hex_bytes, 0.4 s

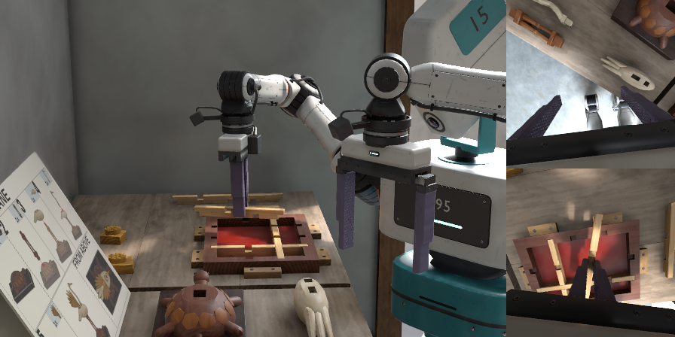R -29 487 1628, 3 100 0, 26 -1 97, 13. L 187 406 1138, 0 100 0, -67 0 74, 128. Base. Camera 1342, 0 24 97, 100 1 0

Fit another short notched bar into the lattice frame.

6077299057D67DD4BFFFF800800800800800800000800800800
